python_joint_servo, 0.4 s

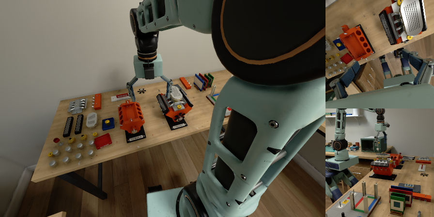R joints -13 4 3 103 0 73 16, 418 110 1035, 0 0 -100, 0 -100 0, 138. Torso joints 252. Base. Camera 0 122 1391, 70 -11 -71, -15 -99 0
arm.servo_j([-0.227, 0.069, 0.054, 1.797, -0.006, 1.276, 0.283])
arm.gripper.move(0.138)
torso.move(0.252)
base.move(0.000, 0.000, 0.000)

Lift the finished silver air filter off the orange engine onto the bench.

arm.servo_j([-0.227, 0.069, 0.054, 1.797, -0.004, 1.276, 0.282])
base.move(0.005, -0.057, 0.101)
